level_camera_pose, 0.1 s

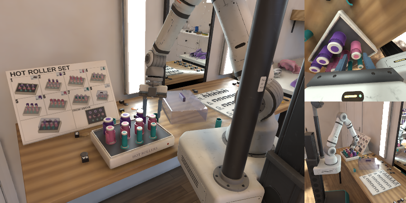R 10 420 793, -4 95 -32, 99 0 -12, 47. Base. Camera 533, 1 41 91, 100 -3 0
R503605448496595468599500488047 B500500500

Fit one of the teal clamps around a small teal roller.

R495596451492596474596500471047
